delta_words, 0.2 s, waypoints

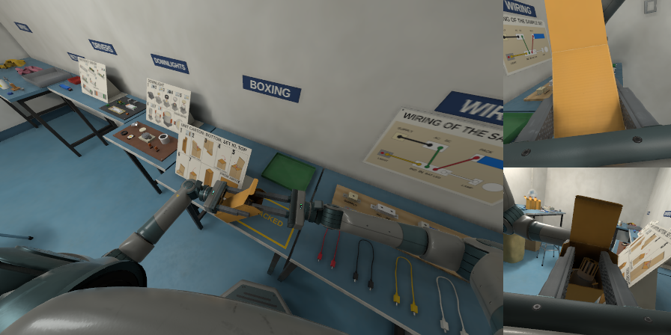R 20 540 308, -97 0 24, 24 -5 97, 39. L -8 592 316, 96 -2 -29, -29 0 -96, 71. Base. Camera 754, 0 76 65, 100 0 0

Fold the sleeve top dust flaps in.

R right 29 up 36 near 9 tipnear 1 tipright 3 L right 0 tipaway 0 close 9 B500500500
